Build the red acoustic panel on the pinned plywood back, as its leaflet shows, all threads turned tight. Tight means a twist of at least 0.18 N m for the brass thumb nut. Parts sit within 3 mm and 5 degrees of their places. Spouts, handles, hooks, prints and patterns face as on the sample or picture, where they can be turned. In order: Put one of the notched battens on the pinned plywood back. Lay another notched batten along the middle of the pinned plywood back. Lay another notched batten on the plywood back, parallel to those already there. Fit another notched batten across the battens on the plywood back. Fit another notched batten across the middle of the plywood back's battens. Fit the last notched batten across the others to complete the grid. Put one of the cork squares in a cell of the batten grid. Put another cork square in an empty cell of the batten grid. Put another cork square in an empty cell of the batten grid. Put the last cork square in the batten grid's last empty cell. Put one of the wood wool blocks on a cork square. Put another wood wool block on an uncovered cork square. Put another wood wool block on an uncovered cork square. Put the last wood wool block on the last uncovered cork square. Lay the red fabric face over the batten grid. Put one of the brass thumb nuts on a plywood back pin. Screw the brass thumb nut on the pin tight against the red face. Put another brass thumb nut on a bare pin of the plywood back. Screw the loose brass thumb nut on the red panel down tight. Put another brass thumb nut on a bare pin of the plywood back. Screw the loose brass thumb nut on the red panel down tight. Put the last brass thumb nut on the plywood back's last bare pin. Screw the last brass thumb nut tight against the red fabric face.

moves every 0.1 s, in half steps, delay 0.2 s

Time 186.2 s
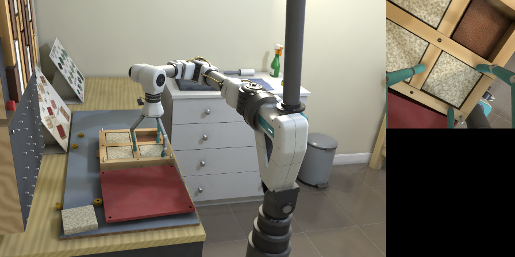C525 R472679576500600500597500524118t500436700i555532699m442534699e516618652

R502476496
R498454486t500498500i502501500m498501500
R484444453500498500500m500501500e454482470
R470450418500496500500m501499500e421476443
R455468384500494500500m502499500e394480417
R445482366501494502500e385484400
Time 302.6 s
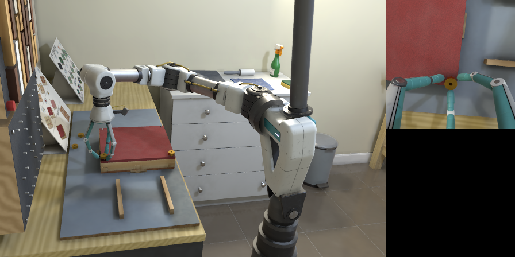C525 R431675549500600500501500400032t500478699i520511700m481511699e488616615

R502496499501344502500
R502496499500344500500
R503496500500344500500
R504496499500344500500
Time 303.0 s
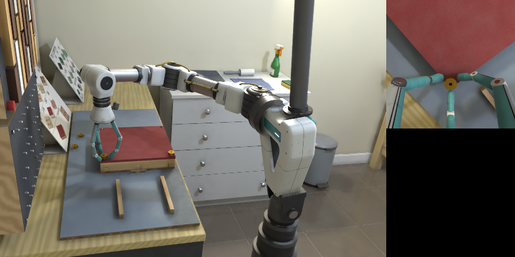C525 R431675549500600500574500432033t500477700i520511700m480512699e488616615

R504496499500344500500
R503498497500344500500
R502498499500344500500e500498500
R502498499500344500500
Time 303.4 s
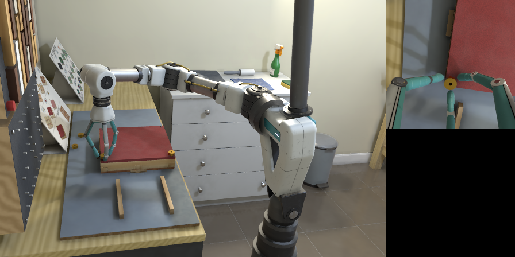C525 R431675549500600500600500508033t500477700i520511700m480512699e489616615

R502496499500344500500
R503496497500344500500
R503498497500344500500
R503498497500344500500
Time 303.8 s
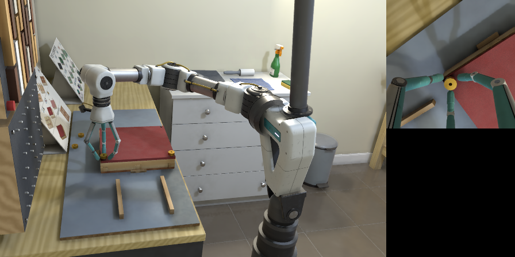C525 R431675549500600500562500579033t500477700i520511700m480512699e488616615

R503498500500344500500
R503498500500344500500e501498504
R503498500500344500500
R502496499500344500500
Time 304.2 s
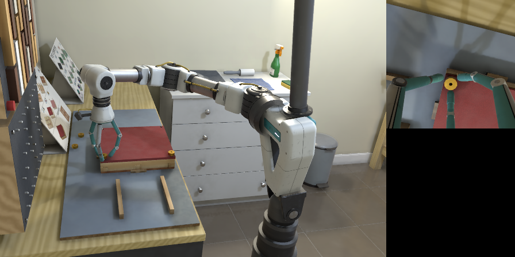C525 R431675549500600500484500599033t500477700i520511700m480512699e488616615

R503494497500344500500
R503496497500344500500
R503498497500344500500
R502498499500344500500
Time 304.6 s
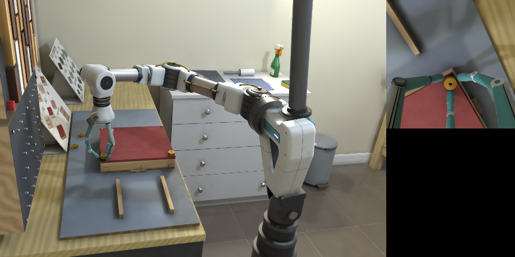C525 R431675549500600500416500555033t500477700i520511700m480512699e488616615

R502498499500344500500e502498499
R502496499500352500500
R502496499500390500500
hold
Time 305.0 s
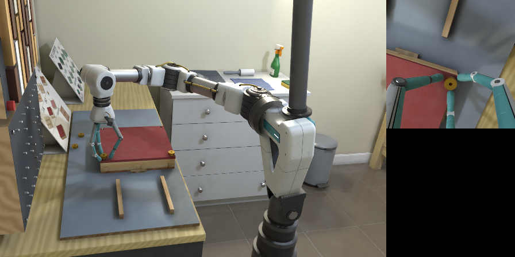C525 R431675549500600500403500476033t500477700i520511700m480512699e489616615

hold
hold
R504496499
hold
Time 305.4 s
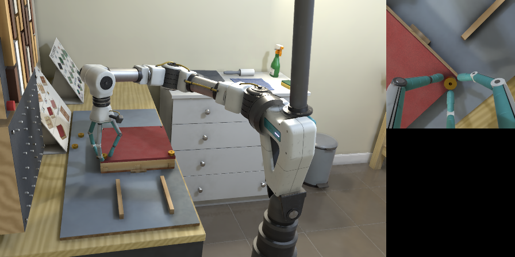C525 R430675549500600500413500451033t500477700i520511700m480512699e489616615

Rt500504500i497499500m502499501
Rt500506500i495497500m504498501
Rt500506500i495497500m504497500
Rt500506500i495497500m505497500
Rt500501499i499500499m505497499
